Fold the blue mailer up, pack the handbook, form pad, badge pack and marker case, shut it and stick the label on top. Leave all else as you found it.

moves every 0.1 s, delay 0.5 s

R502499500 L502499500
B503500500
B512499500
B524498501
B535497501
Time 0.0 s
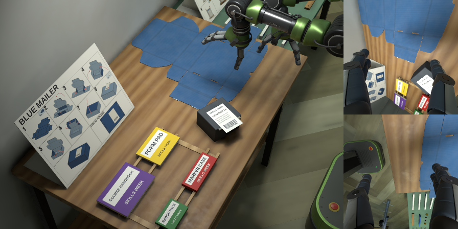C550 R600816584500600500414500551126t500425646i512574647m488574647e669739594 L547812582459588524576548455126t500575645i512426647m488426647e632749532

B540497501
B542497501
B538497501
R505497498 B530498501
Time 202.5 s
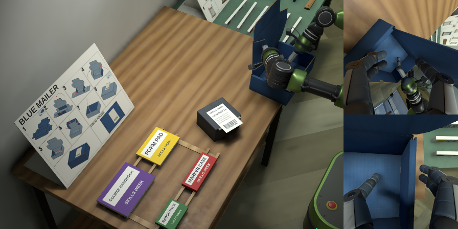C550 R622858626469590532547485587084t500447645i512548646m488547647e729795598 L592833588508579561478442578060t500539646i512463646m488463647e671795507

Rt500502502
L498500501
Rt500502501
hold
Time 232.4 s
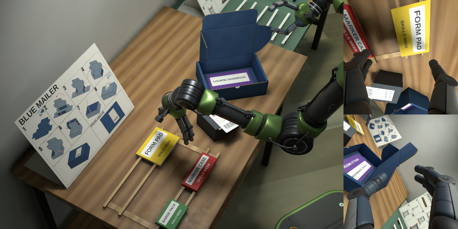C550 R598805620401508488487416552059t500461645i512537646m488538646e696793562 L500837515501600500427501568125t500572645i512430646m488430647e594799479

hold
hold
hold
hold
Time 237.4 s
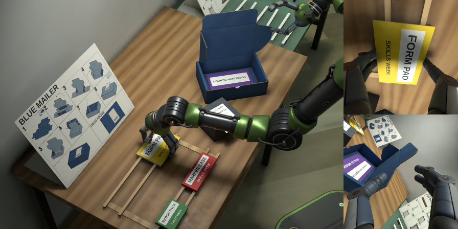C550 R598805620401508488487416552059t500461645i512537646m488538646e696793562 L489858513500600500414500550095t500556646i512444647m488444647e588796481

L537477508500525500500
L539482508500526500500
L540483508500527500500
L540484508500527500500
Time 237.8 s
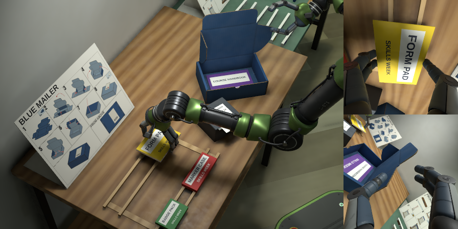C550 R598805620401508488487416552059t500461645i512537646m488538646e696793562 L490850513500600500415500552095t500556646i512444647m488444647e589797480

L542485510500527499500
L546485518500525499500
L550487527500523499500
L553490538500518500500
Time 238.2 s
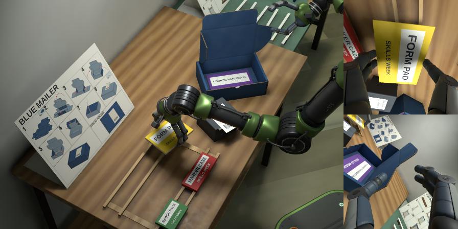C550 R598805620401508488487416552059t500461645i512537646m488538646e696793562 L501842515500600500430500571095t500556646i512444647m488444647e596799479

L552493547500513500500
L552495553500509499500
L551496556500507499500
L550496557501506499500
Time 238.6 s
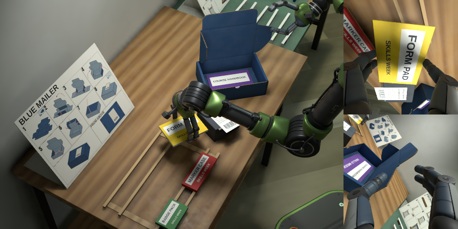C550 R598805620401508488487416552059t500461645i512537646m488538646e696793562 L515837519500600500455500590095t500556646i512444647m488444647e604801477

L550497556501506500500
L550497556501505500500
L550497557501505500500
L549497558501505500500
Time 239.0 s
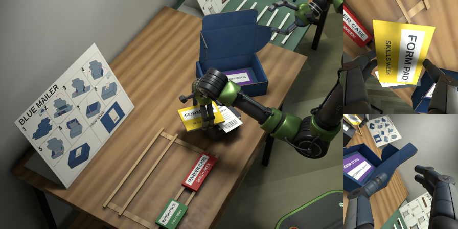C550 R598805620401508488487416552059t500461645i512537646m488538646e696793562 L529836531499600499468501595095t500556646i512444647m488444647e610802477

L547497559501505499500
L538498562501505499500
L526498566
L512501566
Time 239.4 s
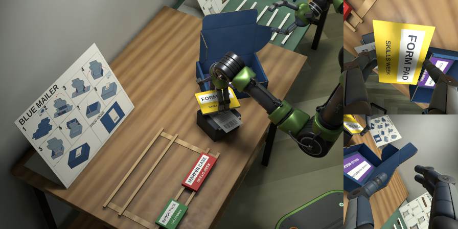C550 R598805620401508488487416552059t500461645i512537646m488538646e696793562 L544835549500600499474501597095t500556646i512444647m488444647e613803479

L501506562500501500500
L496516549
L495527534
L497535519
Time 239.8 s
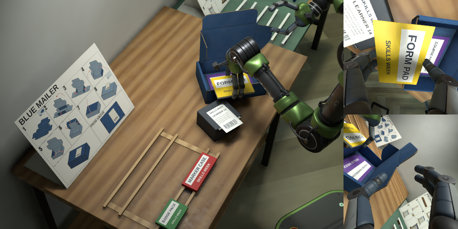C550 R599805620401508489487416552059t500461645i512537646m488538646e696793562 L559834567500600499479501598095t500556646i512444647m488444647e613802484

L499539508
L500536502
L500531500
L500525499
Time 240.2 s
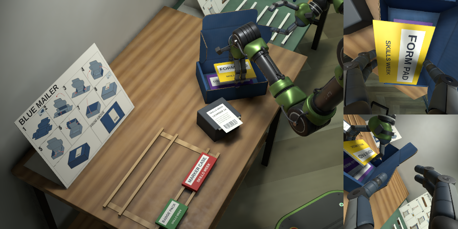C550 R598805620401508489487416552059t500461645i512537646m488538646e696793562 L561837588500600499481501598095t500556646i512444647m488444647e607798498

L500521499
L501518499
L501514499
L501509499
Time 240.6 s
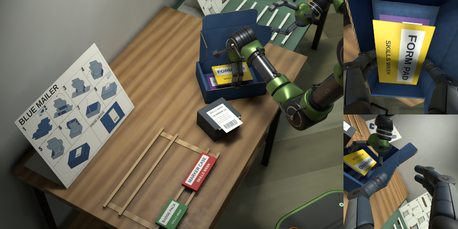C550 R599805620401508488487416552059t500461645i512537646m488538646e696793562 L561849591500600499481501598095t500556646i512444647m488444647e607798499

hold
hold
hold
Lt500489501i500509501m500509501
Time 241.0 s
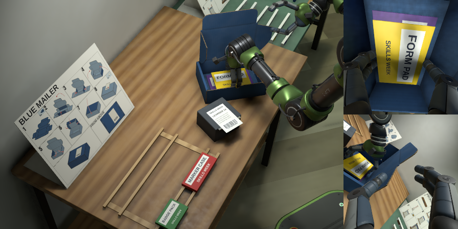C550 R599805620401508488487416552059t500461645i512537646m488538646e696793562 L561855592500600499481501598095t500556646i512444647m488444647e607798499

Lt500496500i500503500m500503500
Lt500501500i500499500m500499500
Lt500502500i500498500m500498500
Lt500503500i500497500m500497500
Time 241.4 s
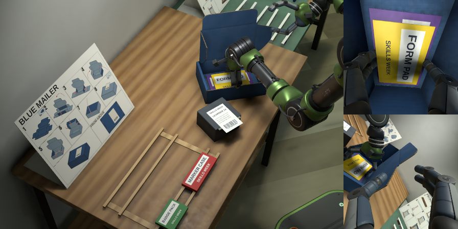C550 R599805620401508488487416552059t500461645i512537646m488538646e696793562 L561857592500600499481501598096t500556645i512443646m488443647e607798499

Lt500504500i500496500m500496500
Lt500507500i500494500m500494500
Lt500507500i500494500m500493500
Lt500506500i500497500m500496500
Lt500504500i500501500m500501500
L500498499i500501500m500502500
L500490499t500499500
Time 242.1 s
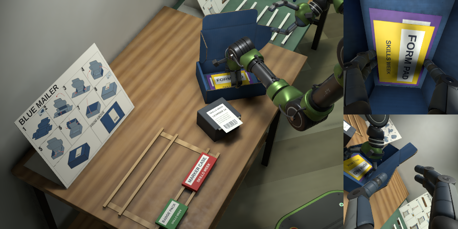C550 R599805620401508488487416552059t500461645i512537646m488538646e696793562 L561857591500600499481501598103t500560646i512440647m488440647e607798499

L500480499i500501500
L500467499t500493502i500505501m500504501
L500456499t500498500i500501500m500500499
L499445495i500499500m500499500
L497441487m500498500
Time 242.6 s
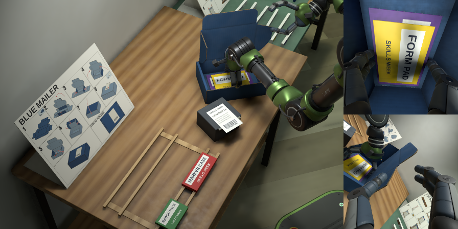C550 R599805620401508488487416552059t500461645i512537646m488538646e696793562 L561858591500600499481501598114t500567645i512437647m488437647e607798499

L493450469500500500500m500499500
L489466451
L486482437
L486493430500499500500
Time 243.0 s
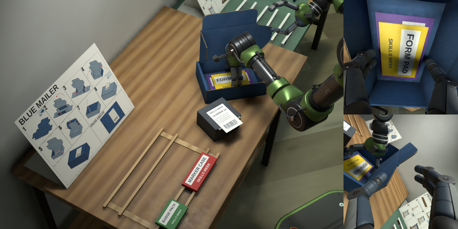C550 R599805620401508488487416552059t500461645i512537646m488538646e696793562 L561850591500600500481500598107t500563646i512439647m488439647e607798499

L487498428500498500500
L489501427500497500500
L490501427499497500500
L491502427499496500500
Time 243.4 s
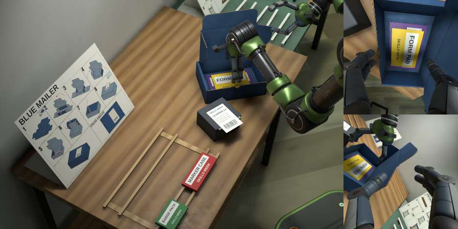C550 R599805620401508488487416552059t500461645i512537646m488538646e696793562 L559834585500600500481500598110t500564646i512437647m488437647e607799496

L491502426499496500500
L491502426499496500500
L491502426499496500500
L491501427499496500500
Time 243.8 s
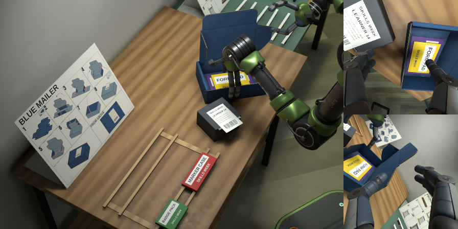C550 R598805620401508488487416552059t500461645i512537646m488538646e696793562 L553832560500600501479499598110t500564646i512437647m488437647e614803480

L491502427
L491502427499497500500
L490502427499496500500
L490502426499496500500
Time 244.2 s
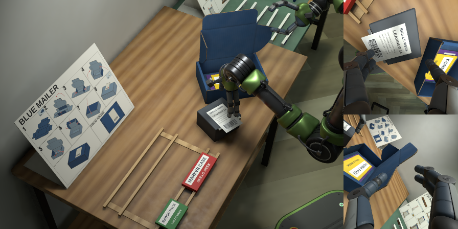C550 R599805620401508488487416552059t500461645i512537646m488538646e696793562 L550833538500600500475500597110t500564646i512437647m488437647e622803471

L490502426499496500500
L491502426499496500500
L491502426499496500500
L491502426499496500500
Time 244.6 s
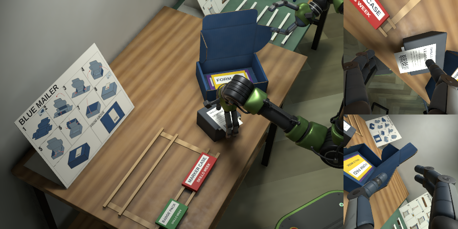C550 R599805620401508488487416552059t500461645i512537646m488538646e696793562 L547834518500600500472500596110t500564646i512437647m488437647e628803469

L490502426499496500500
L490502426499496500500
L488502426499496500500
L485502428499494500500
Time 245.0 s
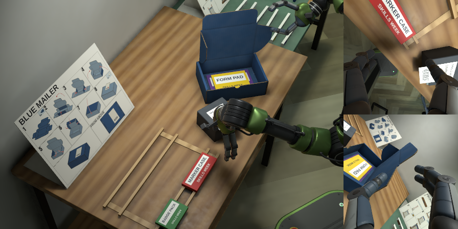C550 R599805620401508488487416552059t500461645i512537646m488538646e696793562 L543835496500600500468500595110t500564646i512437647m488437647e631803470

L475502437499489500500
L466502449499483500500
L457502465499478500500
L453502477500475500500
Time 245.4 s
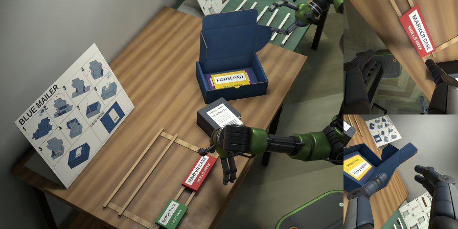C550 R598805620401508488487416552059t500461645i512537646m488538646e696793562 L539835470500600501464499593110t500564646i512437647m488437647e626803472

L452502484500474500500
L452502488500474501500
L452502489499474501500
L453502490499475501500
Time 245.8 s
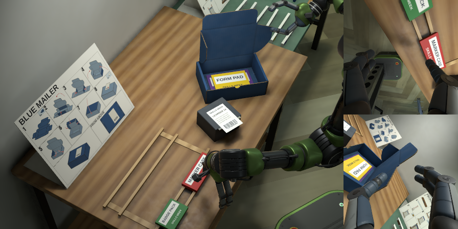C550 R598805620401508488487416552059t500461645i512537646m488538646e696793562 L533836453500600501455499589110t500564646i512437647m488437647e618803469

L456502491500477501500
L462501493500480501500
L474500495500486501500
hold
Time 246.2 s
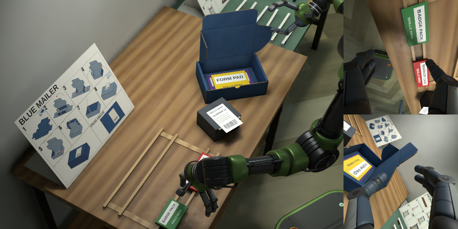C550 R598805620401508488487416552059t500461645i512537646m488538646e696793562 L518837447501600501433500574110t500564646i512437647m488437647e607802465

hold
hold
hold
hold
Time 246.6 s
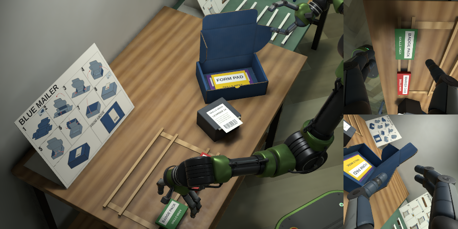C550 R598805620401508488487416552059t500461645i512537646m488538646e696793562 L504838444501600501417500555110t500564646i512437647m488437647e598800462

L501511500t500496500i500504500m500504500
L502522500t500492500i500506500m500506500
L503531501t500496501i500503501m500503501
L503534500t500498500i500502500m500502500
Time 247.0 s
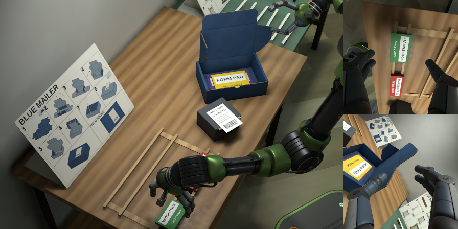C550 R598805620401508488487416552059t500461645i512537646m488538646e696793562 L500838444500600500413500549110t500564646i512437647m488437647e596799462

L502534500t500496500i500504500m500504500
L502533500t500497499i500503499m500503499
L502528500t500496500i500503500m500504500
L502522500
L501513500t500491501i500507501m500507501
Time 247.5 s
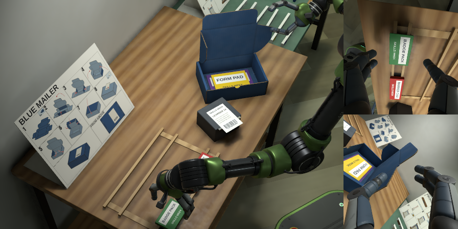C550 R598805620401508488487416552059t500461645i512537646m488538646e696793562 L500845444500600500413500549100t500559646i512441647m488441647e597800462

Lt500498500i500501500m500502500
Lt500494500i500505500m500505500
Lt500504499i500499499m500498499
hold
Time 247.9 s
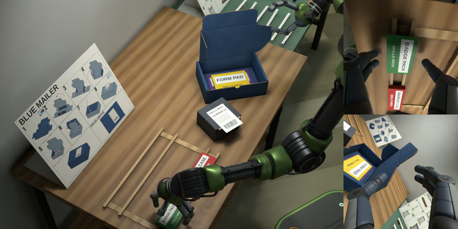C550 R598805620401508488487416552059t500461645i512537646m488538646e696793562 L501855444500600500413500549093t500555646i512445647m488445647e598800463

Lm500497500
Lt500495500i500504500m500505500
Lt500495500i500505500
Lt500495500i500505500m500505500
